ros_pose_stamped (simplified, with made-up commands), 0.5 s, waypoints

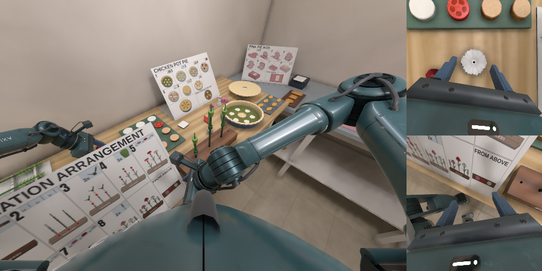R 272 59 120, 7 50 -87, 99 -13 1, 79. L 484 434 36, 25 -43 -87, -86 -50 0, 77. Base. Head 0 46. Camera 110 0 536, 70 0 -72, 0 -100 0
right_pose: {position: {x: 0.2721, y: 0.0593, z: 0.1201}, orientation: {x: -0.725, y: -0.639, z: -0.197, w: 0.168}}
right_gripper: {position: 0.0786}
left_pose: {position: {x: 0.4835, y: 0.4339, z: 0.0361}, orientation: {x: 0.838, y: -0.481, z: 0.223, w: 0.131}}
left_gripper: {position: 0.0767}
base: {forward: 0.0000, left: 0.0000, turn_left: 0.000}
head: {pan: 0.001, tilt: 0.801}

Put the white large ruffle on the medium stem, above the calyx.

right_pose: {position: {x: 0.2720, y: 0.0593, z: 0.1196}, orientation: {x: -0.725, y: -0.639, z: -0.197, w: 0.169}}
left_pose: {position: {x: 0.4892, y: 0.4245, z: 0.0185}, orientation: {x: 0.838, y: -0.481, z: 0.223, w: 0.130}}
base: {forward: -0.0002, left: 0.0000, turn_left: 0.000}
